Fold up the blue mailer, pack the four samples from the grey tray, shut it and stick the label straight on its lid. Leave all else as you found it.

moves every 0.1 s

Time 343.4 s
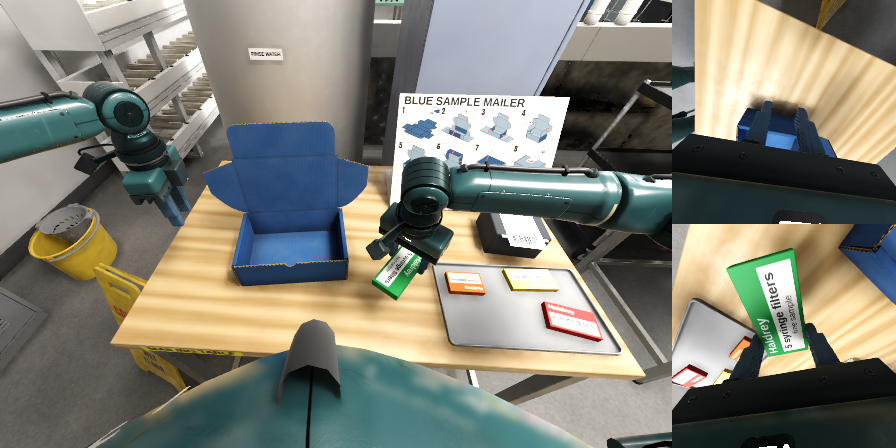C548 R533610327511598514422500562054e599551301 L421595345500600500493500600031e382533282 E496547

R452492518500486501500
R452495518500486501500e458497521
R452498518500485500500e458497518
R452500517500485500500e456498515
R452500517501485501500
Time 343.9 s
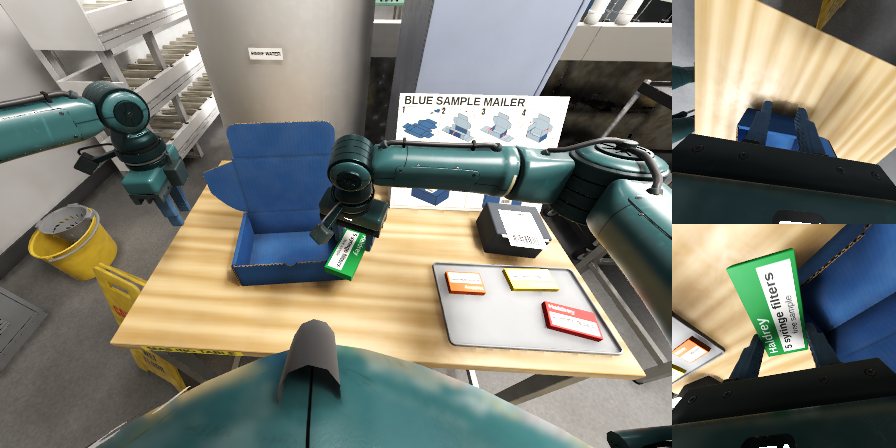C548 R506608337507599515407501538054e575550312 L421595345500600500493500600031e382533282 E496547

R452499518501485501500
R452500518500485500500
R452500518500485500500
R452500517501485501500
R452501517501485501500
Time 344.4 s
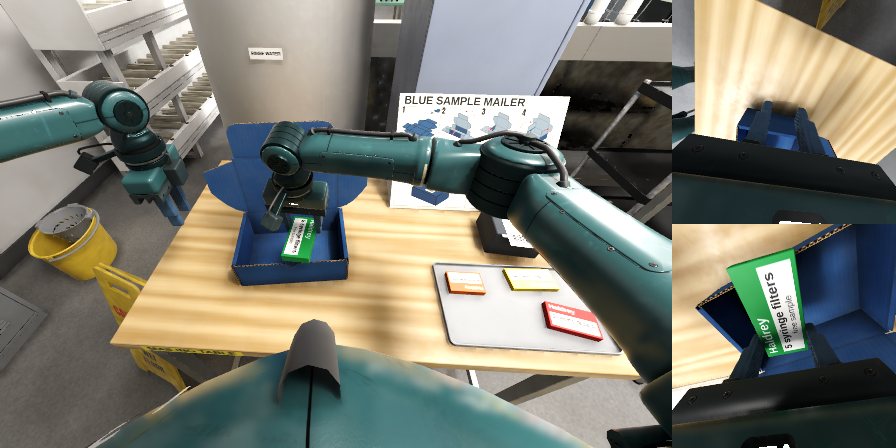C548 R480608347502599517401501510054e550550315 L421595345500600500493500600031e382533282 E496547

R454504517501486501500
R468518512500490501500e462503492
R483532507500494500500e476512491
R494540504e487521491
R499542501e492521492
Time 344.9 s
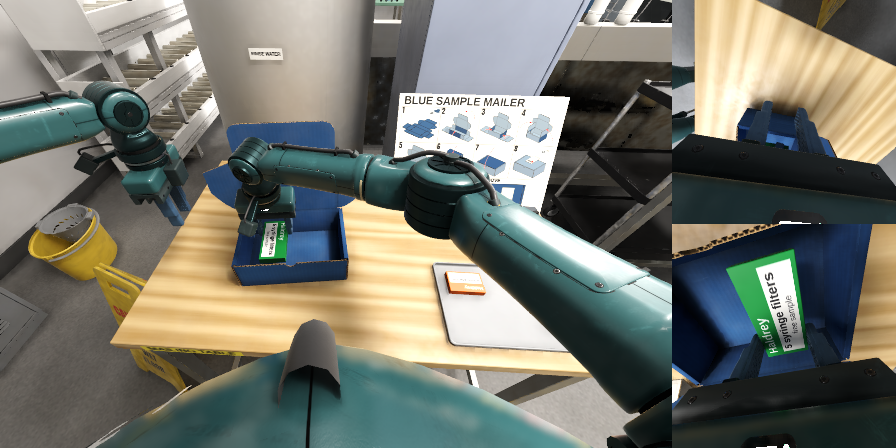C548 R465620353499599517400500494054e531555310 L421595345500600500493500600031e382533282 E496547

R501535500
R501525500
R501516500
R500508500
R500503500
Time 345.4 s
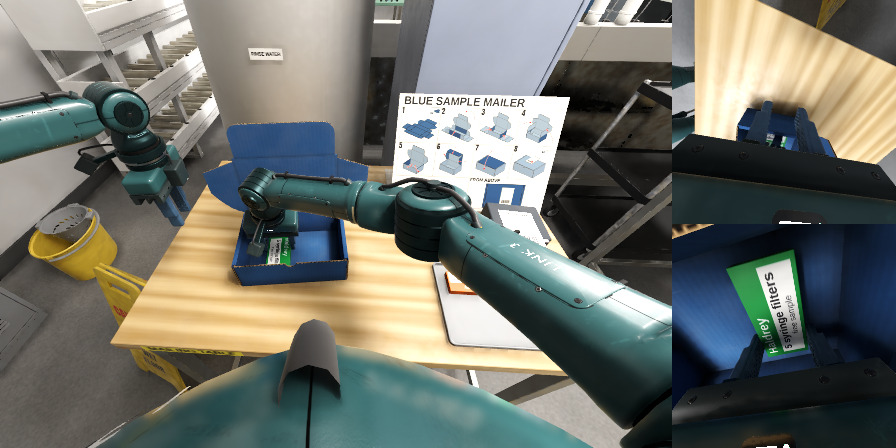C548 R465632353499598517400500494054e529561308 L421595345500600500494500600031e382533282 E496547

hold
hold
R500501500500500500518
R500500500
R500498500
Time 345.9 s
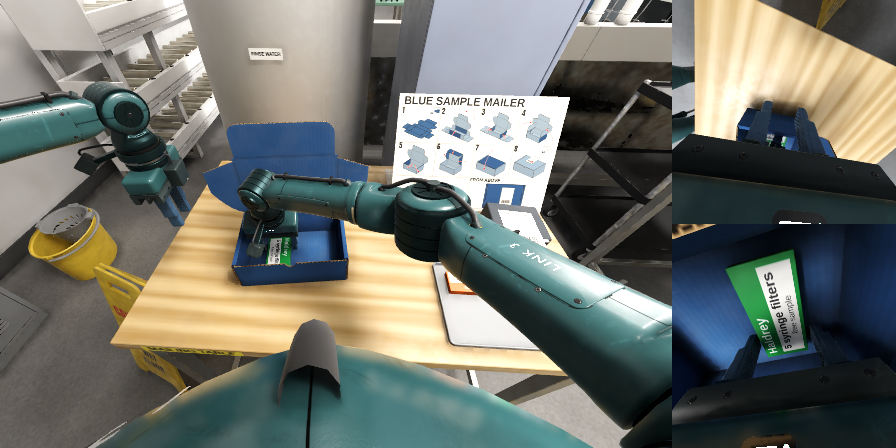C548 R465632353499598518400501494070e529561307 L421595345500600500493500600031e382533282 E496547

R501494500
R501486500
R500477500
R500465500
R502457499499499500500
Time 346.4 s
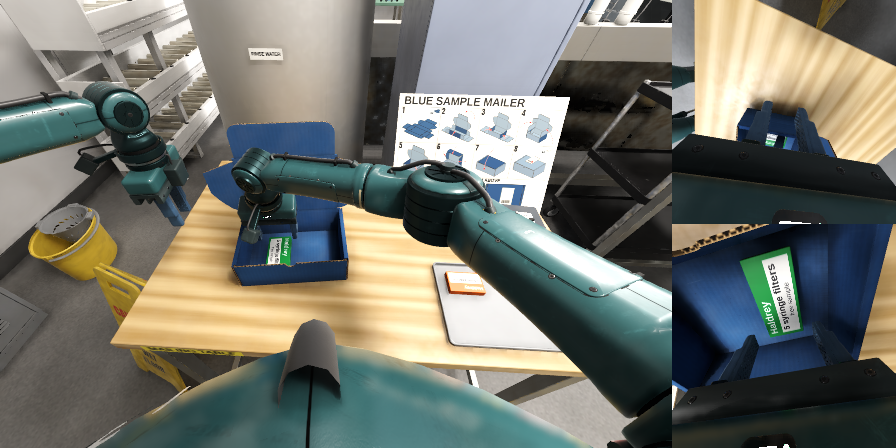C548 R465619353499598518400500494072e532556310 L421595345500600500494500600031e382533282 E496547

R512460496499497500500e522478511
R525469493499494500500
R538483489499491499500 L500500500
R547495485498489499503
R551501484498489499500
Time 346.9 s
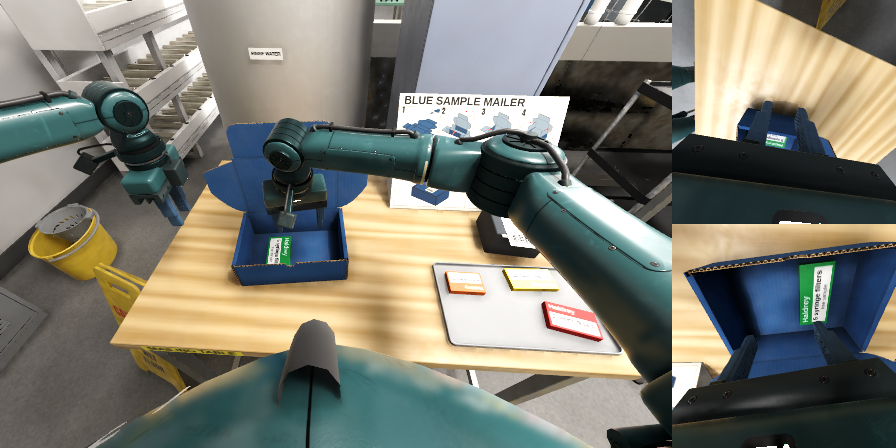C548 R483608347497599516402501479075e553549315 L421595345500600500493500600031e382533282 E496547

R551501484498488498500e554497498
R551501483498488498500e553495494
R551501483498488498500
R552502484498488498500
R552502484498488498503
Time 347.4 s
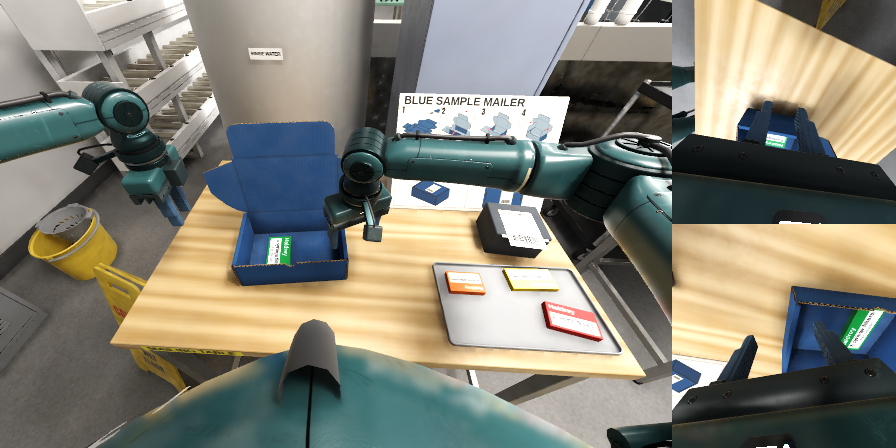C548 R511608338497599513409503458075e582548311 L421595345500600500494500600031e382533282 E496547

R552502484498488499500
R552503483498488499500e546496475
R552504483498488498500e544494472
R552504483498488498500e542495468
R552504483498488498500e541494464
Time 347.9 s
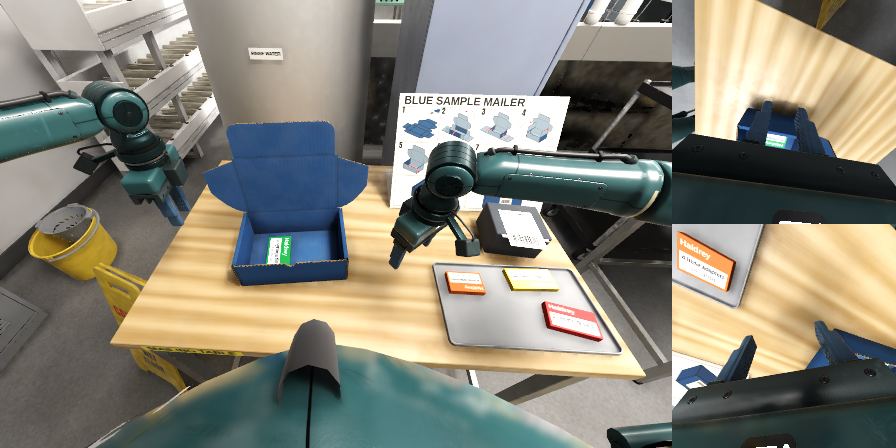C548 R539609328496600509422503438078e607546295 L421595345500600500494500600031e382533282 E496547

R552504483498488498500
R552504484498488498500
R552504484498488498503
R552504483498488498500
R552504483498489499500
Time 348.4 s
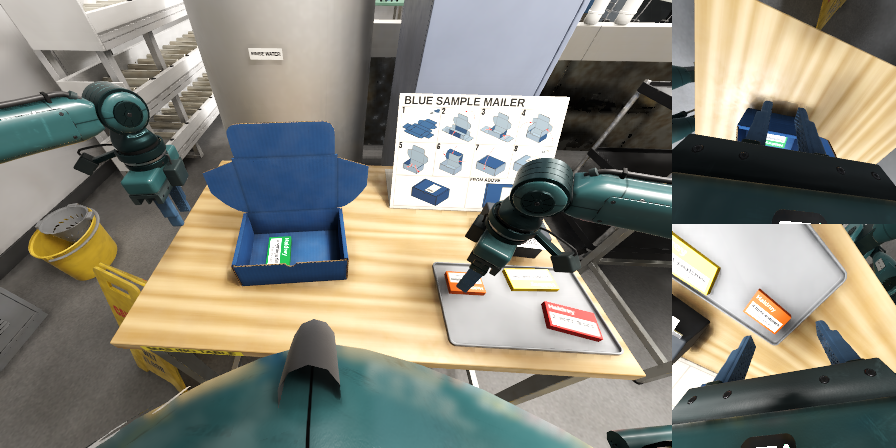C548 R565611320497600505436503423081e625543272 L421595345500600500493500600031e382533282 E496547

R552504484498488499500
R552504484499488498500
R552504483499488498500
R552504483498488498503
R552504484498488498500
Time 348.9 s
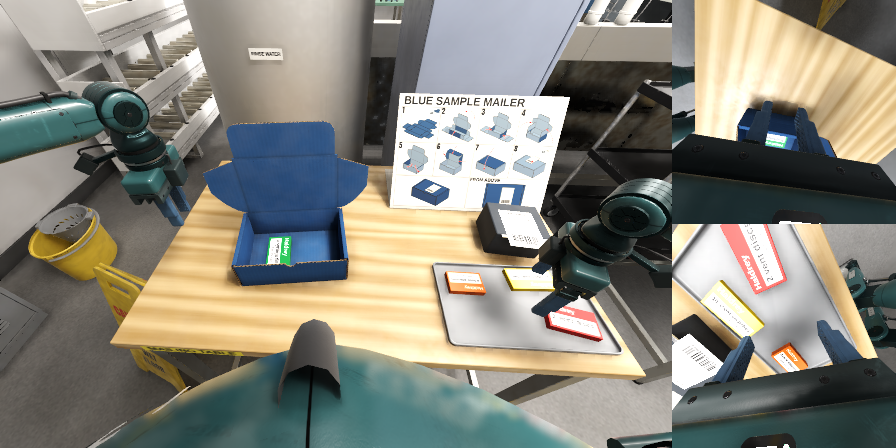C548 R596613309499600502457501410084e632539247 L421595345500600500493500600031e382533282 E496547

R550504484498488498500
R541502487499491499500
R528501491499494499500
R514501496499496499500
R505501499
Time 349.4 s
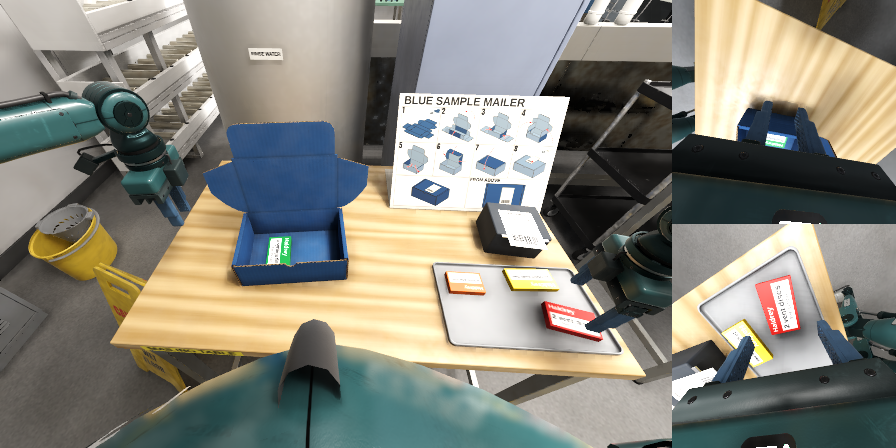C548 R612615304500600500470500405084e633536236 L421595345500600500493500600031e382533282 E496547

hold
hold
R502506500
R505513499e501503500
R509523497e501503501
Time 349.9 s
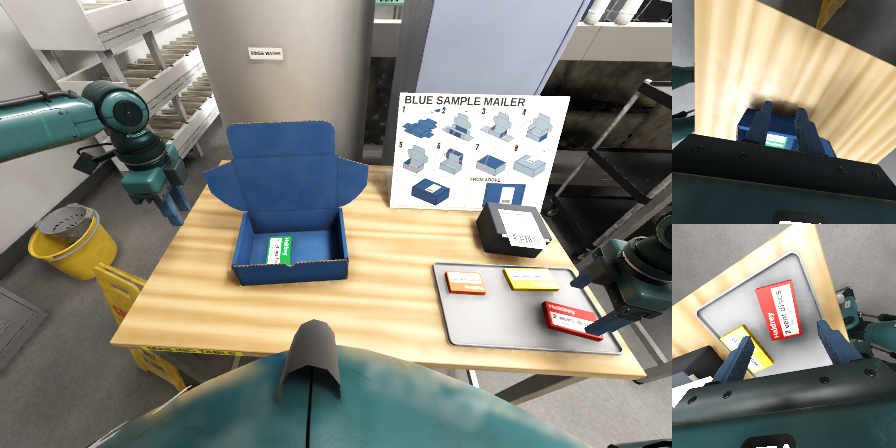C548 R614618304500600500470500405084e633537236 L421595345500600500493500600031e382533282 E496547

R511529497501499500500e501502504
R507528498e500502508
R503523499e500502508
R501516500e500502507
R500509500500500500494e500502505
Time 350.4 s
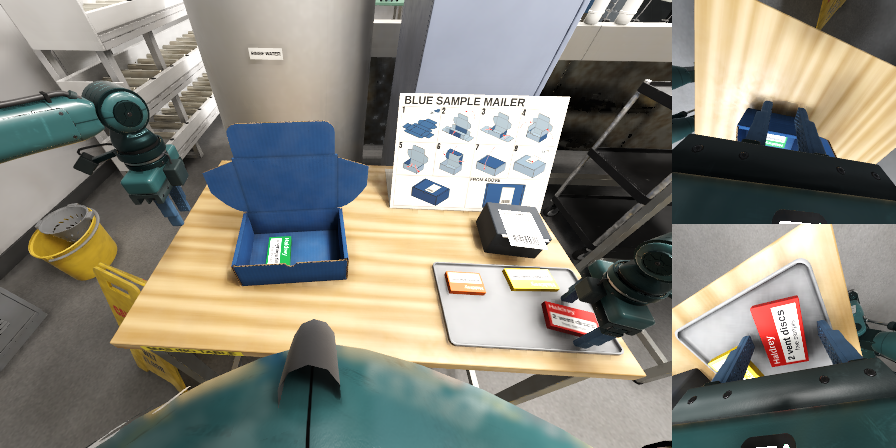C548 R617631303500600500470500405084e633538240 L421595345500600500494500600031e382533282 E496547

R500505500e500501503
R500502500500500500494e500500501
Re500500501
R499500500500500500494
hold
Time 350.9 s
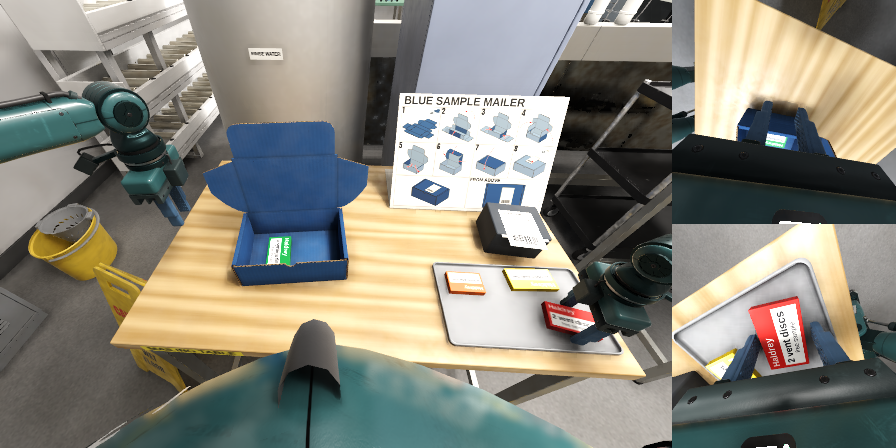C548 R616632303500600500470500405068e633538241 L421595345500600500493500600031e382533282 E496547

R500500500500500500494
hold
R500500500500500500494
hold
R500500500500500500494
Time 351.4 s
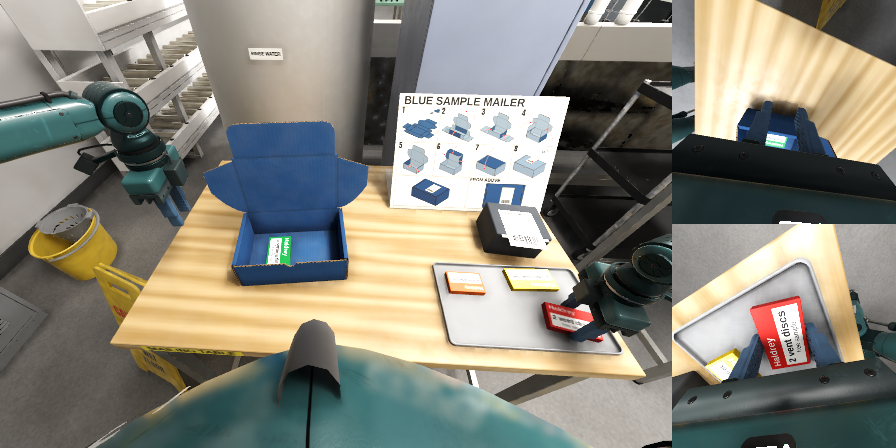C548 R617632303500600500470500405055e633538241 L421595345500600500493500600031e382533282 E496547

hold
hold
R500495500
R499490500500500500494
R489484503500503500500
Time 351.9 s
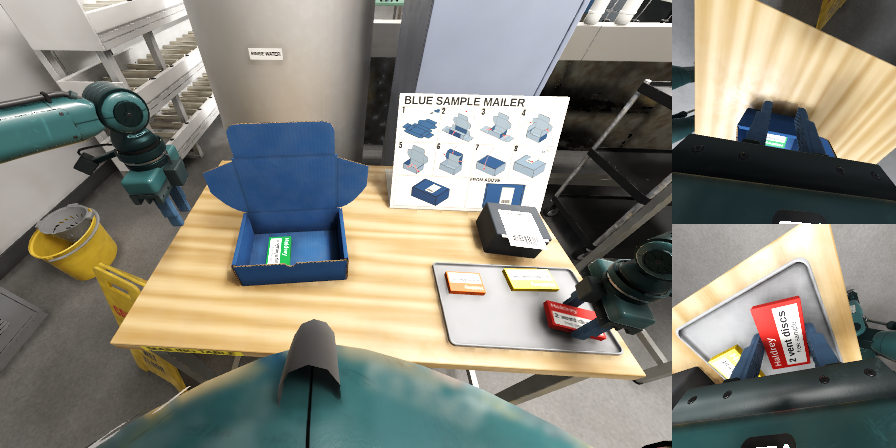C548 R616629303500600500470500405053e633538240 L421595345500600500494500600031e382533282 E496547

R476480508500507500500
R463483512500510500500
R454488515500512500500
R451490517500512500500
R450491516500513500500
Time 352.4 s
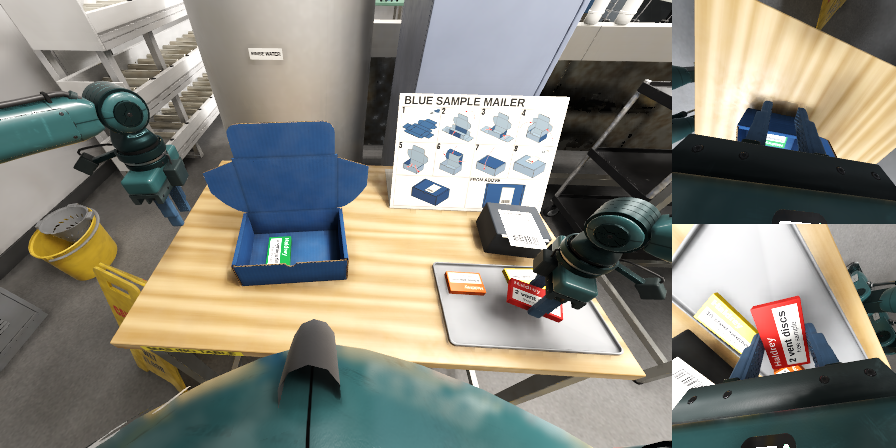C548 R593621311501600500451500413053e632540249 L421595345500600500493500600031e382533282 E496547

R450491516500513501500e492506539
R450491516500513501500
R450490516500513500500
R449491516500513501500
R450491517500514501500
